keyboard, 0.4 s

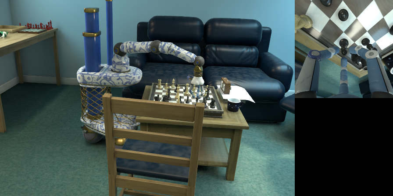R 373 708 1870, 4 100 -2, 99 -3 14, 28, tips 0 -22 146, 19 11 147, -19 11 146. Base. Camera 839, 1 36 93, 100 -3 0

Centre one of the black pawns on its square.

> a37 r17 w47 i1 q18 j2 x6 thumb 0 0 2 index 0 0 1 middle -1 0 1
